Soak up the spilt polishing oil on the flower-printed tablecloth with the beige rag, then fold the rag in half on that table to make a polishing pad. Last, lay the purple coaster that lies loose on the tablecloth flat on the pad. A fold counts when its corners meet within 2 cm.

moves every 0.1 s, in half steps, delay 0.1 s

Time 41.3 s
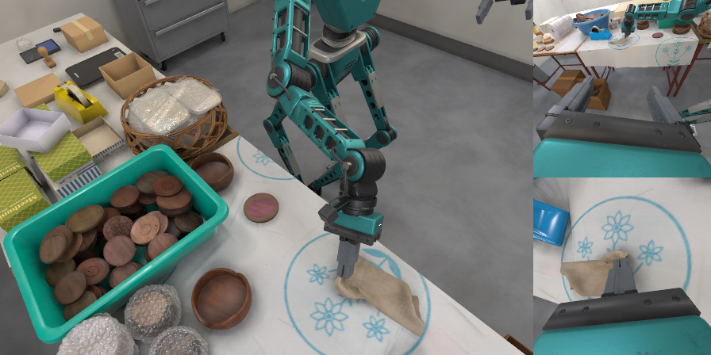C550 R521668328482580443417518552002e500624426 L632616464446536424432535564094e656631570

R496502502502500500500
hold
hold
hold
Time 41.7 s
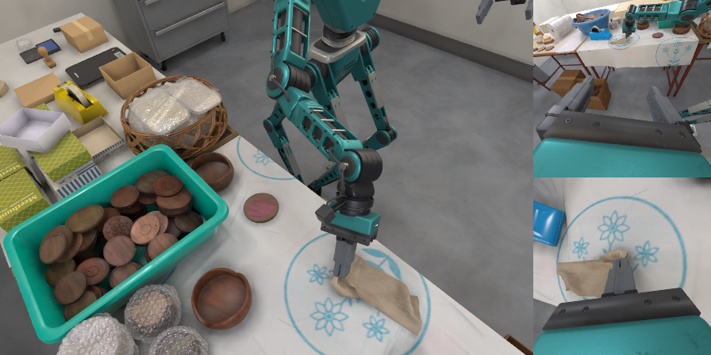C550 R520669328482581444417518552002e500625426 L632615464446536424432535564094e656631570

R496500502
R490500506
R488500508
R488500508
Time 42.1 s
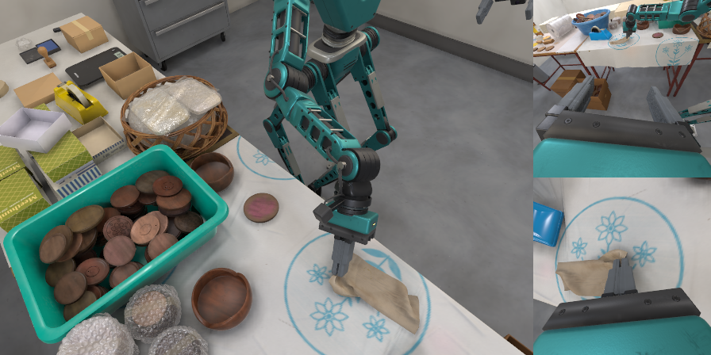C550 R519669329482581444417518552002e498625427 L632615464446536424432535564094e656631570

R488500506
R488500506
R488500508
R488500508
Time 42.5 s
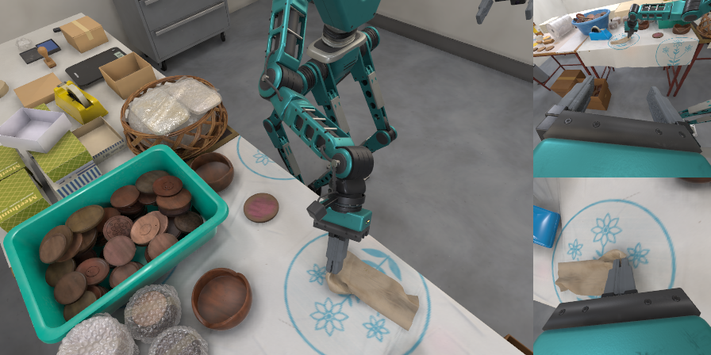C550 R516669330482581444417518552002e495626428 L632615464446536424432535564094e656631570

R488500506
R488500506
R490500508
R488500508
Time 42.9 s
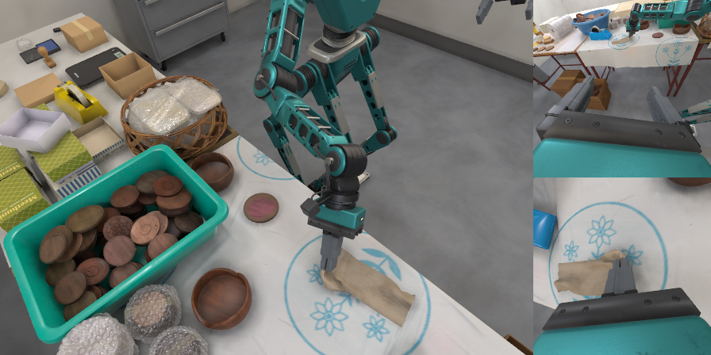C550 R514669332482581444417518552002e492627429 L632615464446536424432535564094e656631570

R488500506
R488500508
R488500508
R490500506
